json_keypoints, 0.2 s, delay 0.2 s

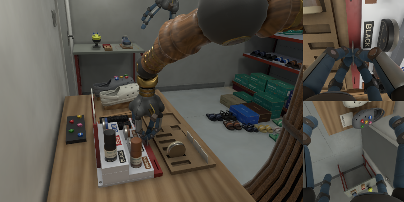R 591 -475 415, 37 -17 -91, 67 -63 39, 195, tips 0 -110 179, 109 0 179, 0 109 179, -109 0 179. L 641 28 55, 0 -5 -100, 53 85 -4, 2, tips 0 10 178, 12 -1 178, 1 -12 178, -11 0 178. Camera 646 774 531, -3 -91 -40, -100 2 3
{"right": {"points": [546.9, -455.1, 524.2, 519.1, -406.7, 373.0, 663.4, -543.3, 456.1], "thumb": [0.0, -109.6, 178.9], "index": [109.4, 0.0, 179.0], "middle": [0.0, 109.4, 179.0], "ring": [-109.4, 0.0, 179.0]}, "left": {"points": [641.2, 34.0, 174.4, 647.0, 37.6, 54.1, 635.5, 19.2, 55.0], "thumb": [0.0, 9.7, 178.3], "index": [11.6, -1.5, 178.3], "middle": [0.7, -11.6, 178.2], "ring": [-10.9, -0.1, 177.6]}}

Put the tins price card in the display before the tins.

{"right": {"points": [547.1, -455.3, 524.0, 519.2, -407.0, 372.7, 663.6, -543.6, 455.9]}, "left": {"points": [643.7, 26.2, 166.2, 647.1, 35.0, 46.1, 636.5, 18.1, 46.2], "thumb": [0.0, 10.8, 178.4], "index": [12.7, -1.4, 178.4], "middle": [0.8, -12.7, 178.3], "ring": [-12.0, -0.1, 177.7]}}
